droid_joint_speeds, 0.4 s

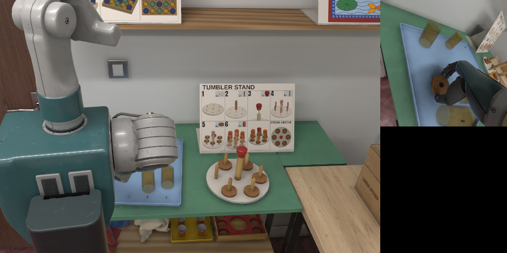R joints 42 -11 -56 50 -7 -95 104, 580 60 934, -2 -2 -100, 56 -83 1, 50, tips 15 13 125, 24 78 126, 6 79 125, -10 40 64, -21 39 58. Torso joints 917. Base. Camera -535 -111 1867, 81 -18 -56, -19 -98 4

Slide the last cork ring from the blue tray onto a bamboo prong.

[0.08, 0.07, -0.13, 0.13, 0.17, -0.12, 0.04, 0.63, 0.000, 0.004, -0.002, -0.002, -0.010, -0.002, 0.000, -0.006, -0.003, 0.000, 0.000, -0.010, 0.001, 0.002, -0.009, 0.000, 0.000, 0.000, 0.000]
